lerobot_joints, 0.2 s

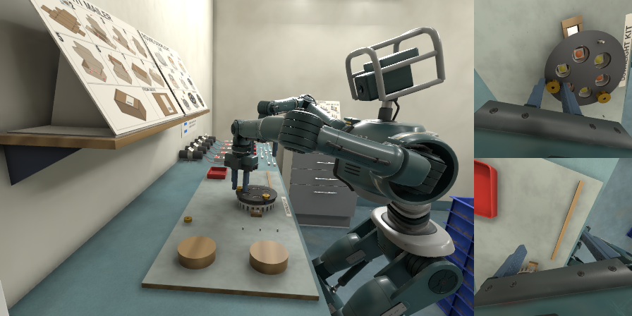R joints 137 56 -125 114 -66 85 110, 396 -259 132, 0 0 -100, -87 -50 -1, 110. L joints 108 11 -105 80 -71 82 -52, 485 5 73, 1 0 -100, -88 47 0, 32. Torso joints 251. Base. Camera 455 828 392, 5 -97 -25, -100 -6 3
{"right_j1.pos": 136.6, "right_j2.pos": 55.8, "right_j3.pos": -124.8, "right_j4.pos": 114.3, "right_j5.pos": -65.5, "right_j6.pos": 85.3, "right_j7.pos": 109.7, "right_grip.pos": 100, "left_j1.pos": 107.6, "left_j2.pos": 10.8, "left_j3.pos": -104.7, "left_j4.pos": 80.2, "left_j5.pos": -71.3, "left_j6.pos": 82.4, "left_j7.pos": -52.3, "left_grip.pos": 29, "t1.pos": 251.1, "forward.pos": 0.0, "left.pos": 0.0, "turn_left.pos": 0.0}

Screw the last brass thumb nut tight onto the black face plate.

{"right_j1.pos": 136.6, "right_j2.pos": 55.9, "right_j3.pos": -124.9, "right_j4.pos": 114.3, "right_j5.pos": -65.6, "right_j6.pos": 85.3, "right_j7.pos": 109.7, "right_grip.pos": 100, "left_j1.pos": 108.9, "left_j2.pos": 10.3, "left_j3.pos": -106.5, "left_j4.pos": 80.0, "left_j5.pos": -69.5, "left_j6.pos": 81.4, "left_j7.pos": -25.8, "left_grip.pos": 29, "t1.pos": 251.0, "forward.pos": -0.2, "left.pos": 0.0, "turn_left.pos": 0.0}
